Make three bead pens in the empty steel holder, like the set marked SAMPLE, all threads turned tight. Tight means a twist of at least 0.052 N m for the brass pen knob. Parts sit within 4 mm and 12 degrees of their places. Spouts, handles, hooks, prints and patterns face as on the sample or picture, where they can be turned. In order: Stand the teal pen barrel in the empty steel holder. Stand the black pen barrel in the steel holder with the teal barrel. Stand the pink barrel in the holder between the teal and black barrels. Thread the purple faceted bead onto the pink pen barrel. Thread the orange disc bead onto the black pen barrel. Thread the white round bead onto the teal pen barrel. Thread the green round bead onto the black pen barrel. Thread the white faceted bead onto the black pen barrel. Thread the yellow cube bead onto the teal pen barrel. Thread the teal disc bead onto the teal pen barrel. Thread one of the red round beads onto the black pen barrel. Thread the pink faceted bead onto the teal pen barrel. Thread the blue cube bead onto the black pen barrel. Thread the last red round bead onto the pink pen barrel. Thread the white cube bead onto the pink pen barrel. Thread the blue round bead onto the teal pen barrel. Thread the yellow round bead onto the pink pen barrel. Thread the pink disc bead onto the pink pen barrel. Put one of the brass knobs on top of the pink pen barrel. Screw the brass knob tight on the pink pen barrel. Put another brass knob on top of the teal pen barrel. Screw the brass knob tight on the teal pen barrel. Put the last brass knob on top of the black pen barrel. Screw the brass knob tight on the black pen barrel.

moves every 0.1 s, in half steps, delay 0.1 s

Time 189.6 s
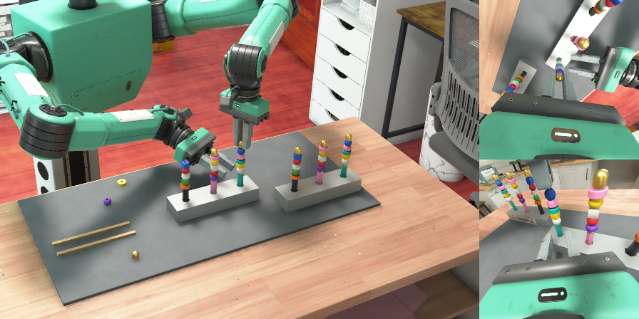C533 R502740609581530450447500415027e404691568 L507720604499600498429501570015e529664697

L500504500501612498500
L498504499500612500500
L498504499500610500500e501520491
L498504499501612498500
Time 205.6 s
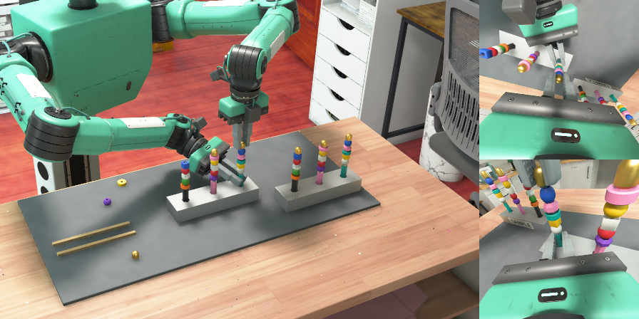C533 R510743603581531450447500415013e406693568 L507720604499600500587501549015e530673695

L499502502500574500500
L499502502500542500500
L499502502500514500500
hold
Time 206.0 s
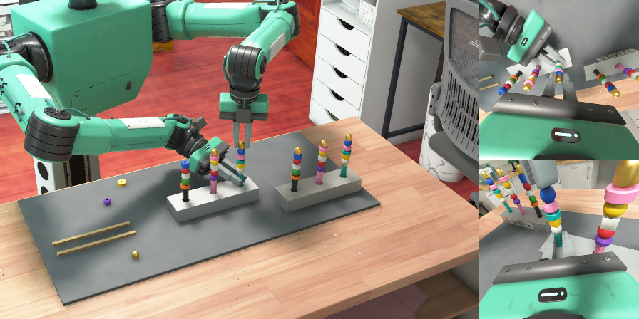C533 R510743603581531450447501415013e406693568 L507720604499600500600501498015e531675695

hold
L498502499500470500508
L498500499500440500500
L497498501500414500500e496486499
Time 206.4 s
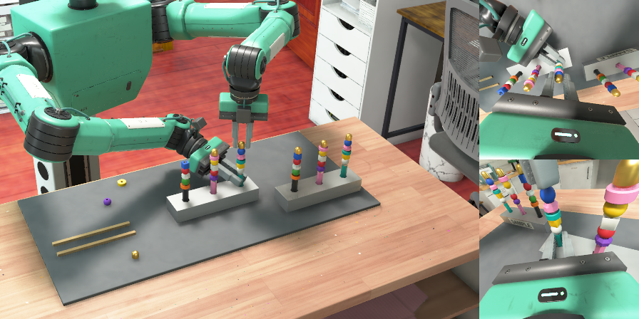C533 R510743603581531450447501415013e406693568 L507721604499600500600501505023e531675695

L496496502500398500500
L498496503500390500500
L497498501499390502500
L497496501499390502500
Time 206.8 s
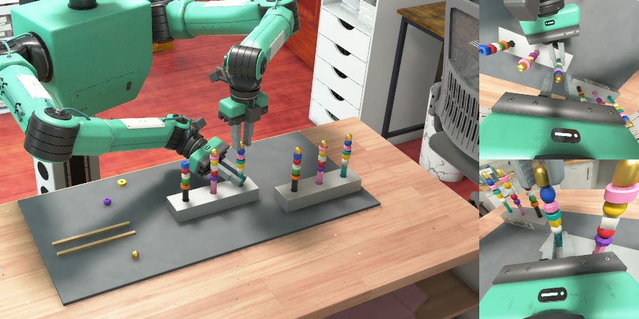C533 R510743603581530450447501415013e406693568 L507721604499600500572501569023e530672695

L499496502500390500500e494482501
L500498500500390500500
L497498501500390500500
L497498501500390500500
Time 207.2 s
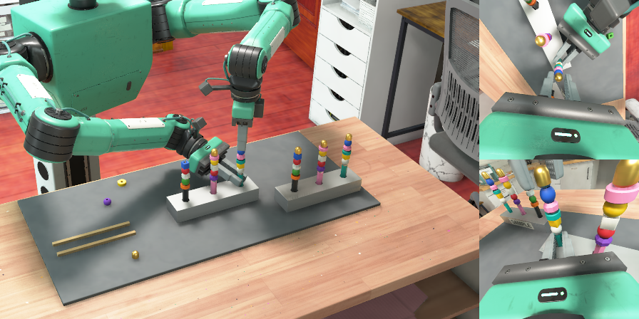C533 R510743603581530450447501415013e406693568 L507720604499600499499501600023e530669696

L497498501500390500500e493482500
L499498502500390500500
L499498502498390499500
L499500502498388499500
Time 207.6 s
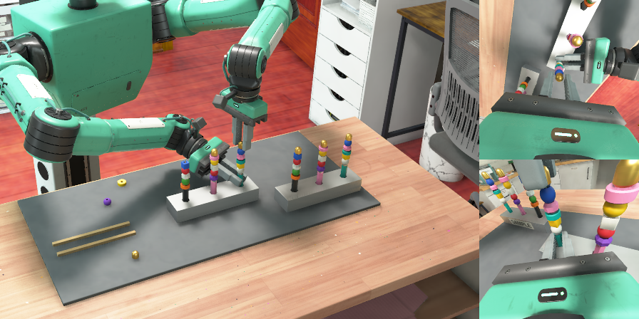C533 R510743603581530450447501415013e406693568 L507720604499600499426501568023e528665697

L499498502499390502500e490478498
L499498502499390502500
L499496502500390500500
L496498502500388500500
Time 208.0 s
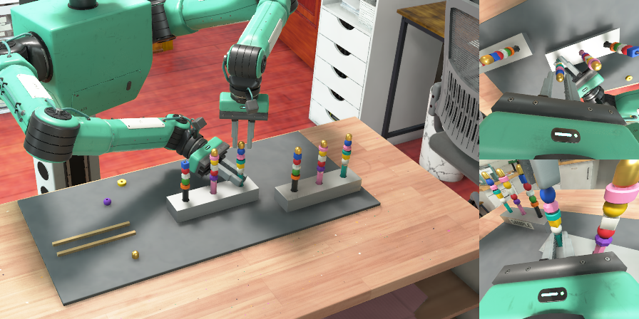C533 R510743603581530450447501415013e406693568 L507720604500600498400500492023e527660697

L497498501500390500500
L497498501500390500500e481476492
L499498502500390500500
L498498503500390500500
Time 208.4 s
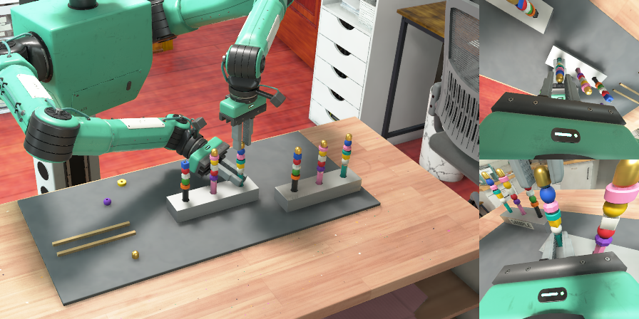C533 R510743603581530450447501415013e406693568 L507720604501600499438500422023e524655697

L496498502500390500500
L496498502500390500500e477474491
L499498502500390500500
L499498502500390500500
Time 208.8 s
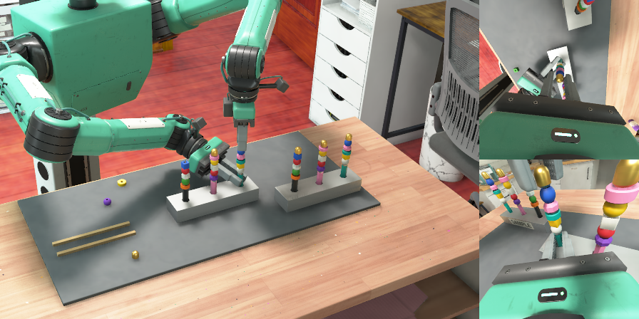C533 R510743603581530450447501415013e406693568 L507720604501600500515500401023e519649696

L497498501500392500497
L496498502500408500500
L496498502500428500500
L499500502500458500500
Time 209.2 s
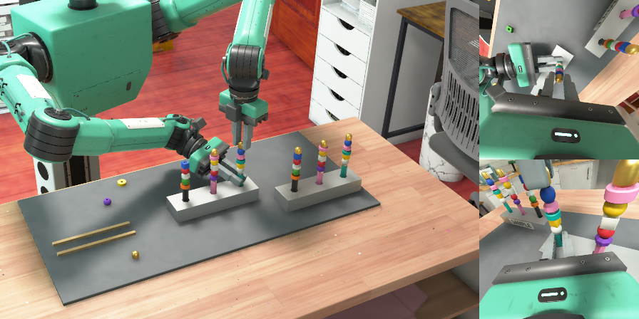C533 R510743603581530450447501415013e406694568 L507720604501600501580500439020e515643695

hold
L499498502500498500500
L498498503500500500497
hold
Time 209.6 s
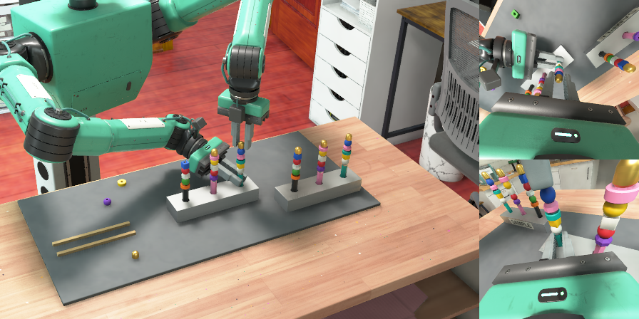C533 R510743603581530450447501415013e406693568 L507720604500600501590500456020e514642695

L497498501500500500497
L497498501
L497498501500500500497
hold
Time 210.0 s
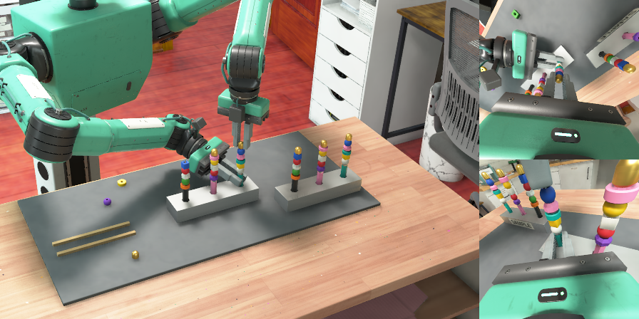C533 R510743603581530450447501415013e406694568 L507720604500600501590500456015e514642695

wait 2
L499498502500530500500
L499500502500560500500
L499500502500584500500
L497500501500600500500
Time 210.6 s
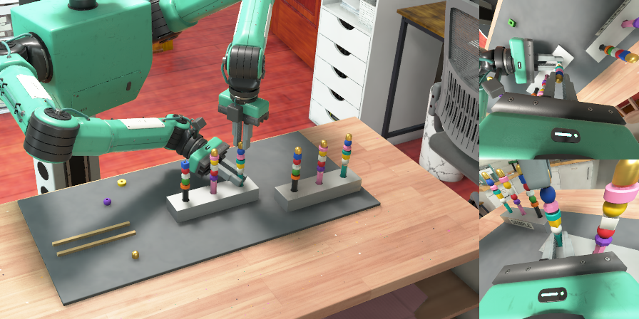C533 R510743603581530450447501415013e406694568 L507720604501600501578500437015e515644695

L497500501500610500500e522530500
L499502502500610500500
L498502503500610500500
L498502503500610500500
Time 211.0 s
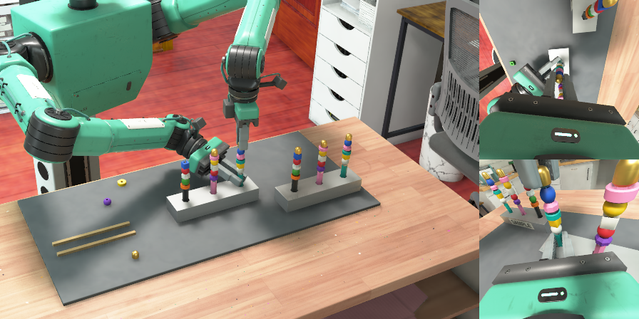C533 R510743603581530450447501415013e406694568 L507720604502600500511500401015e520649696

L499502502500610500500
L499502502500610500500e516528499
L498502503500610500500
L498502503500610500500
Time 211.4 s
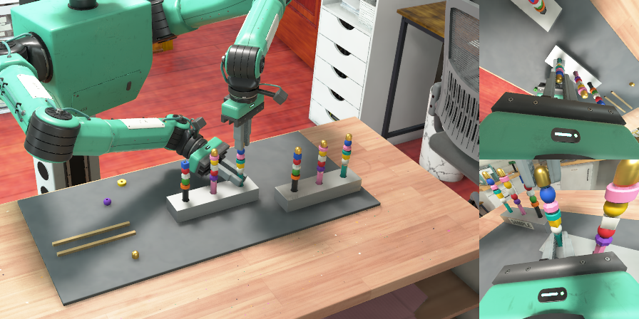C533 R510743603581530450447500415013e406693569 L507720604502600499435500424015e524655697

L499502502500610500500
L499502502501608498500
L499502504501610498500e509526494
L499502504502610501500
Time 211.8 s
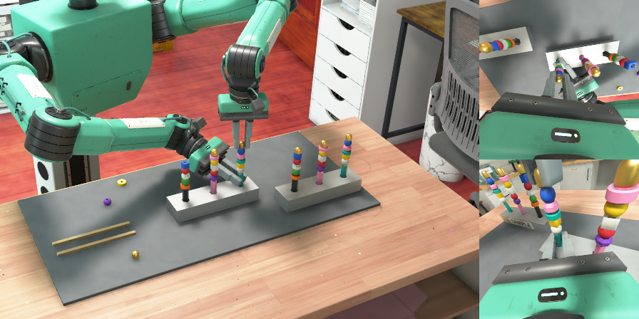C533 R510743603581530450447500415013e406693569 L507720604501600498400501496015e527661697

L501502503502610501500
L501502503501610498500
L501502503501610498500e505520496
L501502503500610500500
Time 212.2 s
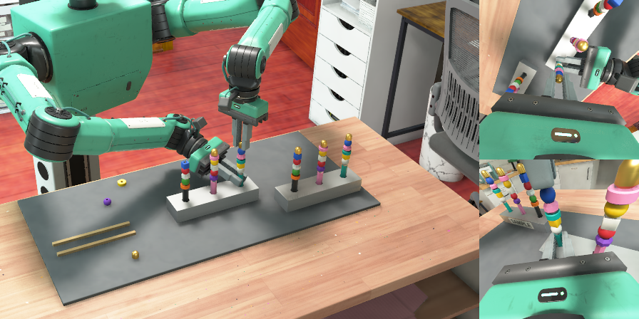C533 R510743603581531450447500415013e406693569 L506721604499600498429501570015e529666697

L501502503500610500500
L502502504501610498500
L502502501501610498500
L502502501501610498500e500516493
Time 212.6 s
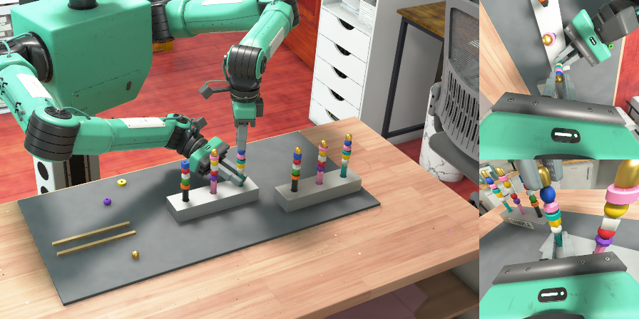C533 R510743603581531450447500415013e406693569 L506721604499600499503501600015e530670696

L502502501500610500500
L502502501500610500500
L502502501499610497500
L500502500499606497500
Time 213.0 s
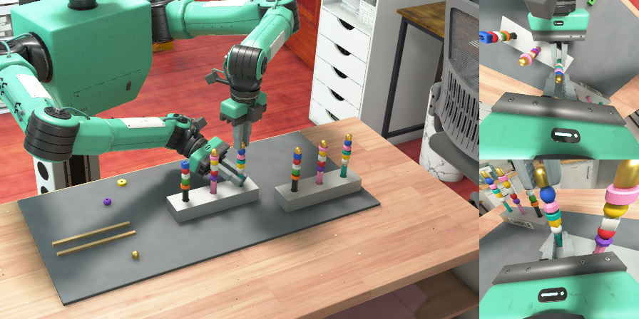C533 R510743603581531450447500415013e406693568 L507721604498600500575501566015e530673695

L500502500500592500500e499508494
L500502500500574500500
L499502502500542500500
hold
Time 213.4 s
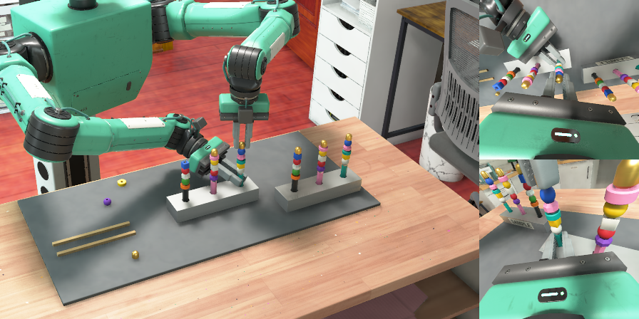C533 R510743603581531450447501415013e406693568 L507721604499600500600501504015e531675695

hold
L498500499500472500507
L498500499500440500500
L497500501500414500500
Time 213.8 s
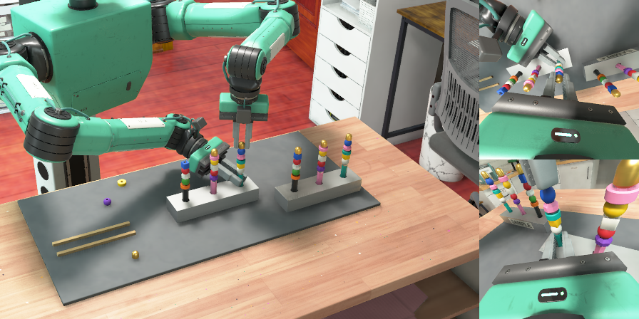C533 R510743603581531450447501415013e406693568 L507721604499600501600501504019e531675695

L496496502500398500500
L499496502500390500500
L499498502500388500500e496484499
L497498501498390499500
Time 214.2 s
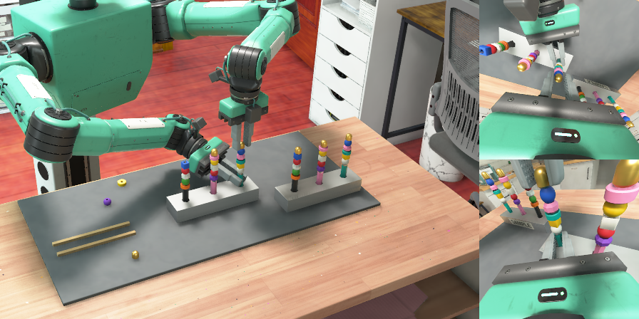C533 R510743603581530450447501415013e406693568 L507721604499600500573501569022e530673695

L497496501498390499500
L497498501499390502500
L499498502499390502500
L499498502500390500500e493480500
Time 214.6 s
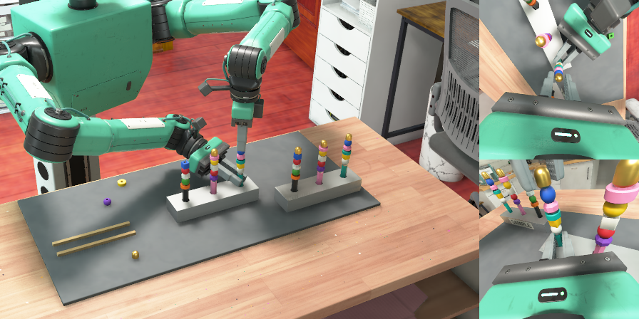C533 R510743603581530450447501415013e406693568 L507721604499600499499501600022e530670696

L497498501500390500500
L497498501500388500500
L499498502500390500500
L499498502500390500500e490480498
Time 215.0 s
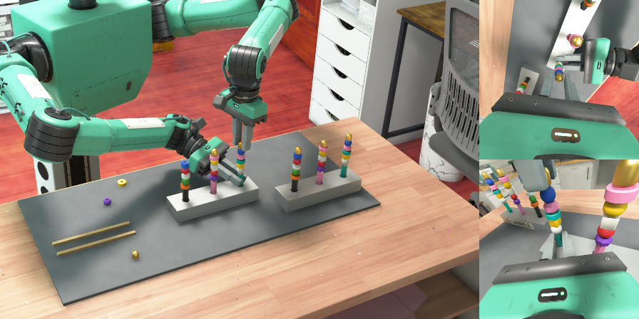C533 R510743603581530450447501415013e406693568 L507721604500600499426501567022e529665697

L499498502497388501500
L499498502498390499500
L499498502500390500500
L497498501500390500500e485476494
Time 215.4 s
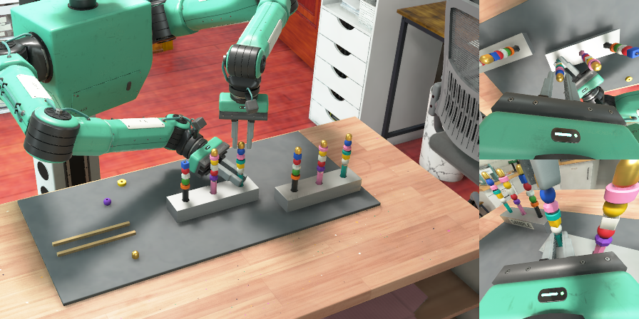C533 R510743603581530450447501415013e406693568 L507721604501600498400501492022e527660697

L496498502500390500500
L498496503500390500500
L499498502500390500500
L499498502500390500500
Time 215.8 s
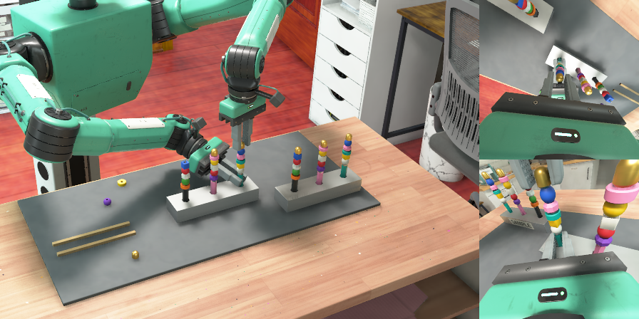C533 R510743603581530450447501415013e406693568 L507721604501600499438500421022e524655697

L497500501500390500500e480474494
L496498502500390500500
L496498502500390500500
L499498502500390500500
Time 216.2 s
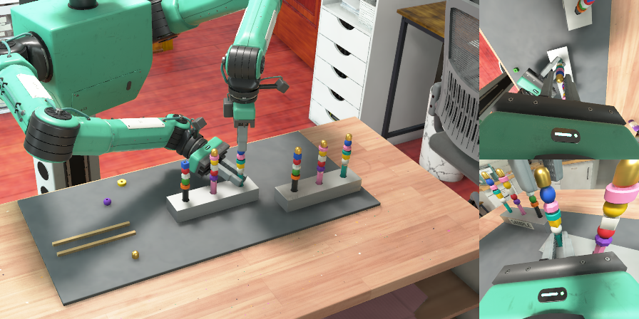C533 R510743603581530450447501415013e406693568 L507721604501600500515500401022e520649696

L497498501498392499497
L496498502500408500500
L499498502500428500500
L499498502500458500500
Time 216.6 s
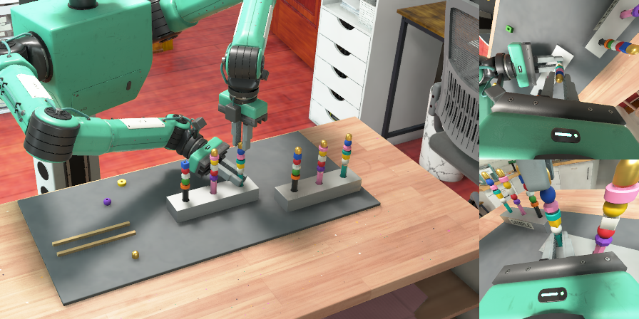C533 R510743603581530450447501415013e406693568 L507721604501600501580500440019e516644695

hold
hold
L499498502500500500497
hold
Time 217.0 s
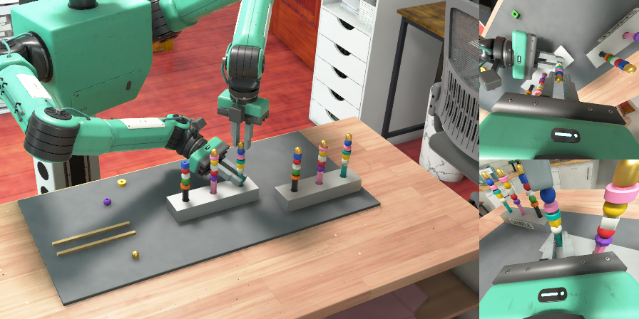C533 R510743603581530450447501415013e406693568 L507721604500600501590500455019e514643695

hold
L497498501500502500497
hold
hold
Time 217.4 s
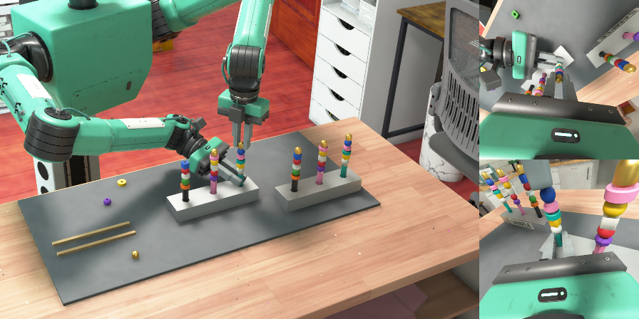C533 R510743603581530450447501415013e406693568 L507721604500600501589500455015e514643695

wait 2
L499500502500528500500
L499500502500560500500
L499500502500584500500e516524499
L499500502500602500500
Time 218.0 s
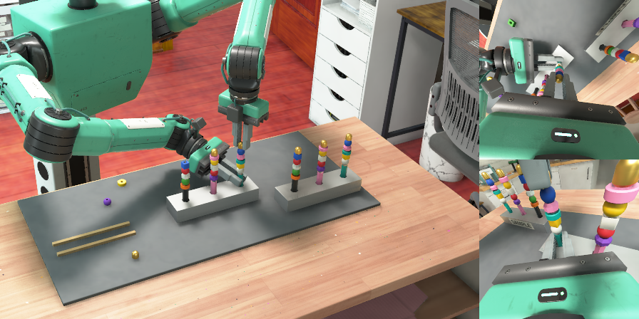C533 R510743603581530450447501415013e406693568 L507721604501600501578500437015e516644695

L496500502500610500500
L498502503500612500500
L498502503500610500500
L499502502500610500500
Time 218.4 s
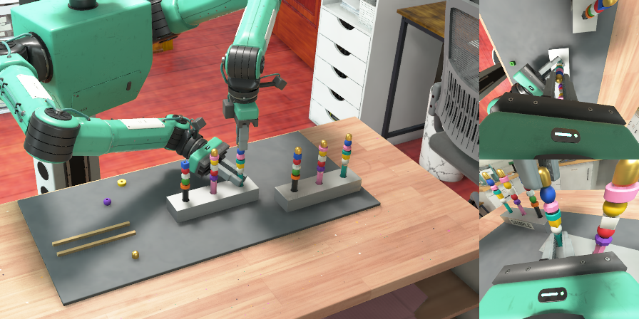C533 R510743603581530450447500415013e406694568 L507721604502600500511500401015e520650696

L499502502500610500500e517530500
L498502503500612500500
L498502503500612500500
L498502503502612501500
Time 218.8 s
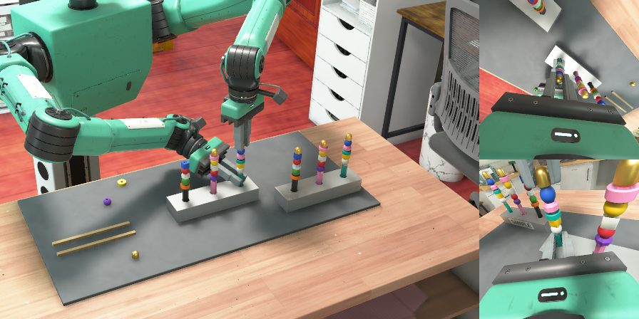C533 R510743603581530450447500415013e406693569 L507721604502600498434500425015e524656697

L498502503503610499500e511526495
L499502502501610498500
L499502504500612500500
L501502503500612500500
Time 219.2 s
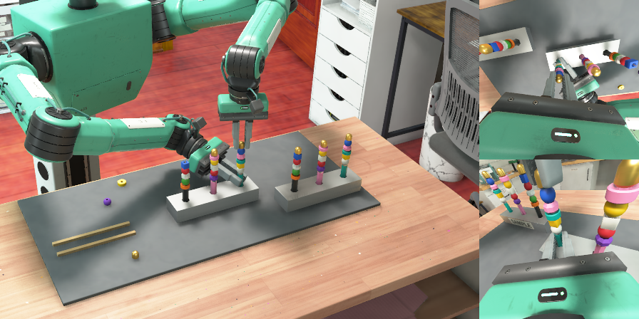C533 R510743603581530450447500415013e406693569 L507721604501600498400501498015e527661697

L501502503501610498500
L501502503501610498500e505522493
L501502503501610498500
L501502503501612498500
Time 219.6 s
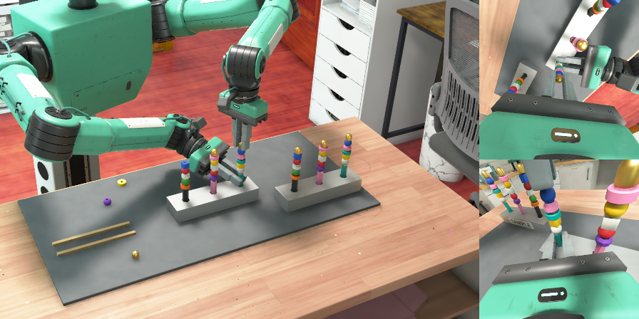C533 R510743603581531450447500415013e406693569 L506721604500600498431501572015e529666697

L501502503501610498500
L501502503500610500500
L501502503500610500500e503520495
L502502501501608498500
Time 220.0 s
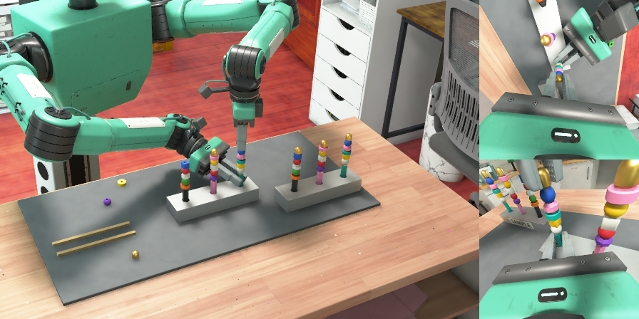C533 R510743603581531450447500415013e406693569 L506721604499600499507501600015e530671696

L502502501501594498500
L500502500500572500500
L502502501500542500500
hold
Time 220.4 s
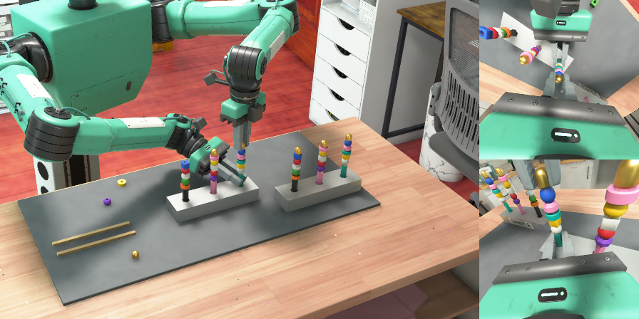C533 R510743603581531450447500415013e406693568 L507721604499600500569501573015e530673695

hold
L499502502
L499502502501494498507
L500502500500472500500
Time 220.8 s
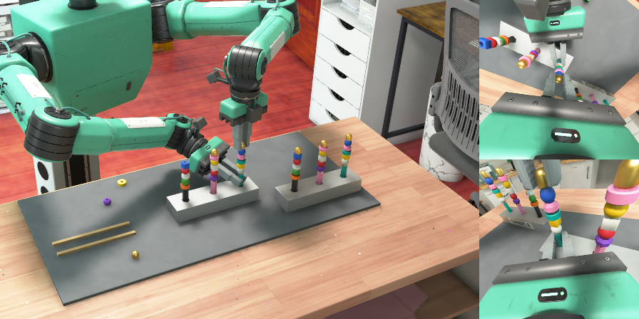C533 R510743603581531450447500415013e406693568 L507721604498600500573501568015e531674695

L498498499500444500500e496488499
L497496501500418500500
L496496502500402500500
L499498502498394499500
